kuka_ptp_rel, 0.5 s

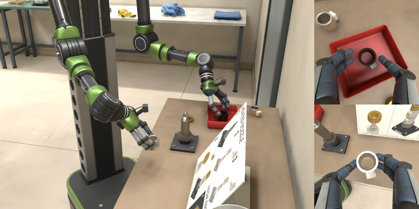R joints 4 35 47 50 -105 16, 678 -105 118, 34 54 -77, 85 -53 0, 38, tips 0 -27 144, 12 28 146, -12 29 146. L joints 23 -4 93 45 -62 65, 550 350 54, 52 25 -82, 41 -91 -2, 57, tips 0 37 145, 12 -38 147, -12 -37 146. Torso joints 769. Base. Camera 1539 -620 765, -76 47 -45, 54 84 -1

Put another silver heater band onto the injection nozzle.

R: PTP_REL {A1 0.03, A2 0.05, A3 -0.14, A4 -0.02, A5 0.02, A6 -0.07}
R: GRIP(23.2)
L: PTP_REL {A1 8.24, A2 7.39, A3 -6.18, A4 -5.72, A5 3.75, A6 4.92}
L: GRIP(74.1)
L: SET_index({index_x 0.0, index_y 2.3, index_z 0.0})
